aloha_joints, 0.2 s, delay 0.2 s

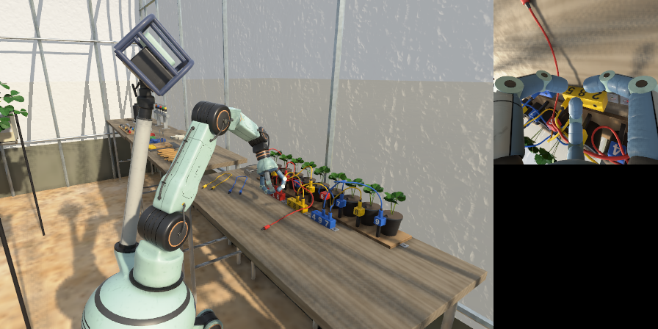R joints -27 16 89 -35 80 -6, 468 93 80, 2 -51 -86, 71 61 -35, 22, tips 0 -19 133, 17 9 133, -17 10 132. Torso joints 68. Base. Camera -232 -827 561, 50 81 -30, 85 -52 -1
[-0.476, 0.283, 1.555, -0.603, 1.390, -0.112, 0.16, 0.000, -0.019, 0.133, 0.017, 0.009, 0.133, -0.017, 0.010, 0.132, 0.068, 0.000, 0.000, 0.000]

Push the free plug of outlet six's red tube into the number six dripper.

[-0.226, 0.323, 1.510, -0.282, 1.564, -0.158, 0.16, 0.000, -0.019, 0.133, 0.017, 0.009, 0.133, -0.017, 0.010, 0.133, 0.068, 0.000, 0.000, 0.000]
